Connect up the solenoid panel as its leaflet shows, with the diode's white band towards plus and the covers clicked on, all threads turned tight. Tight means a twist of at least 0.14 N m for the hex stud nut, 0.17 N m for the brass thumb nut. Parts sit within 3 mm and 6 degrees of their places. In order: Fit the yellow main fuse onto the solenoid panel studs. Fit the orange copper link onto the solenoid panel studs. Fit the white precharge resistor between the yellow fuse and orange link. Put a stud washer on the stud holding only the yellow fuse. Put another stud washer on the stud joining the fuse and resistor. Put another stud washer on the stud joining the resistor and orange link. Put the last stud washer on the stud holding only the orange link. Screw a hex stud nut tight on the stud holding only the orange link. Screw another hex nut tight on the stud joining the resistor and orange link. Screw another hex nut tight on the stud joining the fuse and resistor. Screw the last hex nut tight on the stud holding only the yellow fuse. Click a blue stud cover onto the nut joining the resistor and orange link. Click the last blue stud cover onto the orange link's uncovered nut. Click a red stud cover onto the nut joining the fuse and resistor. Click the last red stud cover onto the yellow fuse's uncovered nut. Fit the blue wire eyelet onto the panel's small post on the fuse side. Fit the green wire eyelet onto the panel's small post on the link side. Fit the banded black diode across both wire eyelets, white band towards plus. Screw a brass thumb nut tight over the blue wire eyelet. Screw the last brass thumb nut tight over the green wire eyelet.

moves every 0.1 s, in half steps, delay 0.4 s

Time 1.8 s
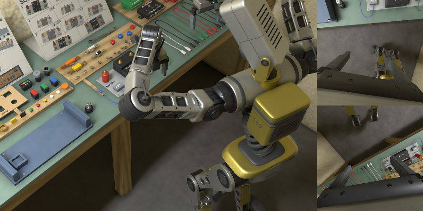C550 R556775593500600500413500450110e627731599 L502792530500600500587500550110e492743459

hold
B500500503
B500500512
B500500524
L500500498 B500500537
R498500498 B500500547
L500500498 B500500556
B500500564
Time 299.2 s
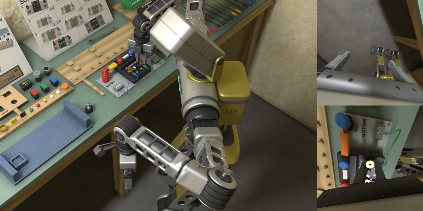C550 R492839603500600500594500465024e549761640 L487792431500600500495500600110e545743390

R500496500500384500500
R500498500500382500500
R500500500500384500500
R500500500500384500500
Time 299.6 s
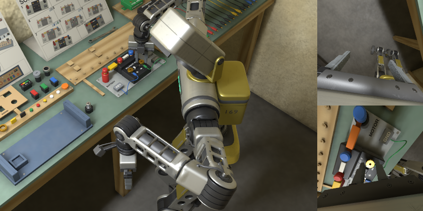C550 R492838603500600500600500505029e550762640 L487792431500600500495500600110e545743390

R500500500500382500500e500504500
R500500500500382500500
R500500500500382500500
R500500500500382500500
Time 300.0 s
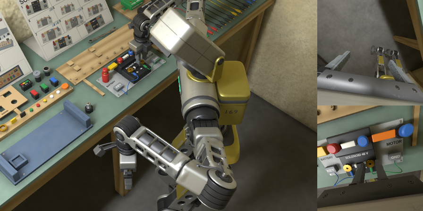C550 R492838603500600500559500581029e550761640 L487792431500600500495500600110e545743390

R500500500500382500500
R500500500500382500500e502504502
R500500500500384500500
R500500500498384500500
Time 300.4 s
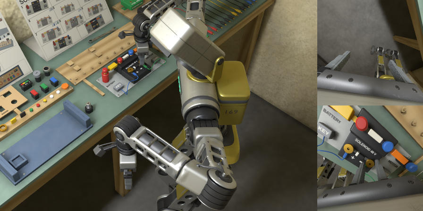C550 R492838603500600500474500597029e550761640 L487792431500600500495500600110e545743390

R500500500500382500500
R500500500500382500500
R500500500500382500500
R500500500500382500500e500502500
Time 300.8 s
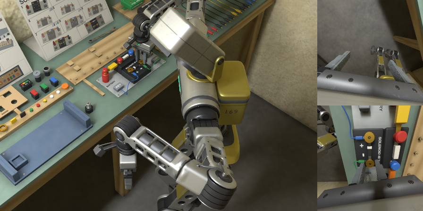C550 R492838603500600500409500541029e550761640 L487792431500600500495500600110e545743390

R500500500500382500500
R500500500500382500500
R500500500500384500500
R500500500500384500500
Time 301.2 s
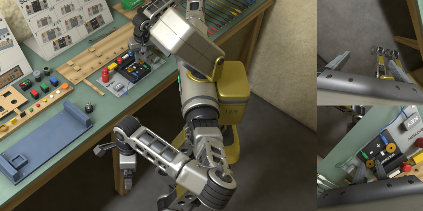C550 R492838603500600500411500455029e550761640 L487792431500600500495500600110e545743390

R500502500500382500500e502504502
R500506500500390500500
R500504500500432500500
R500502500500476500500
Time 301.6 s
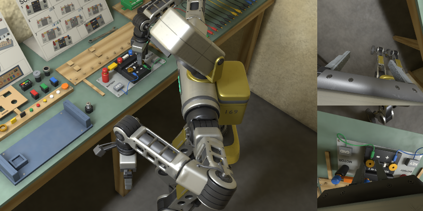C550 R492838603500600500479500402029e550761640 L487792431500600500495500600110e545743390

R500500500
hold
R500500500500504500471
R500500500500518500500
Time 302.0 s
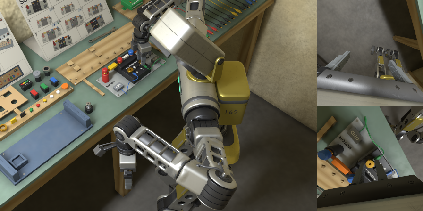C550 R492839603500600500541500409029e549761640 L487792431500600500495500600110e545743390

R500500500500538500500
R500500500500572500500
R500500500500602500500
R500500500500614500500
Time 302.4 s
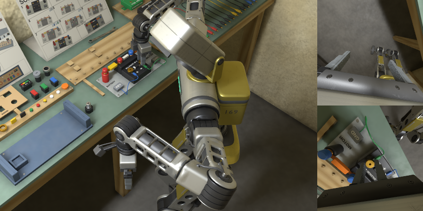C550 R492839603500600500539500408024e549761640 L487792431500600500495500600110e545743390

R500500500500618500500e502506502
R500500500500618500500
R500500500500618500500
R500500500500618500500
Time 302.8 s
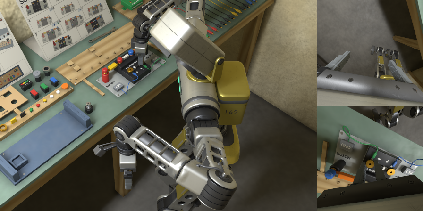C550 R492839603500600500480500402024e549761640 L487792431500600500495500600110e545743390

R500500500500618500500
R500500500500618500500
R500500500500618500500
R500500500500616500500e500506500
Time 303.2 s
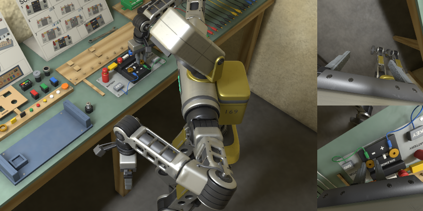C550 R492839603500600500411500454024e550761640 L487792431500600500495500600110e545743390

R500500500498616500500
R500500500498618500500
R500500500500618498500
R500500500500618498500
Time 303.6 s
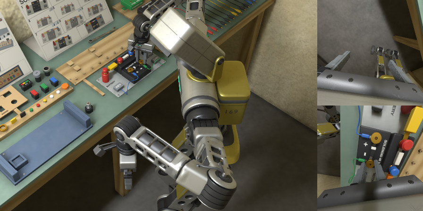C550 R492839603500600500408500540024e549761640 L487792431500600500495500600110e545743390

R500500500500618500500e502506502
R500500500500618500500
R500500500500618500500
R500500500500618500500
